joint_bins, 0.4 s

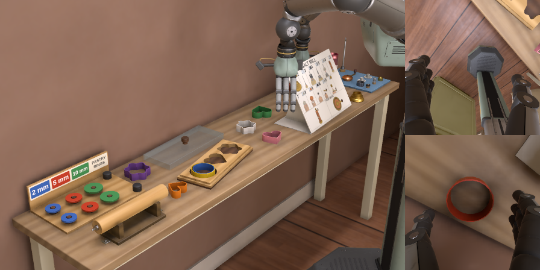R joints 63 87 -114 65 -42 18 -14, 262 -737 887, 0 1 -100, -1 100 1, 126, tips 0 -73 145, 23 71 147, 0 71 147, -23 71 147. L joints 125 46 -123 127 -71 15 -104, 432 227 1162, 0 0 -100, 0 -100 0, 126, tips 0 76 145, 23 -74 147, 0 -74 147, -23 -74 147. Torso joints 902. Base. Camera 613 2022 1879, 4 -90 -43, -100 -5 0

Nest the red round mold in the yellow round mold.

127 128 128 127 129 129 128 255 128 128 128 128 128 128 128 128 128 128 128 128 128 128 128 129 128 128 129 255 128 128 128 128 128 128 128 128 128 128 128 128 128 128 128 128
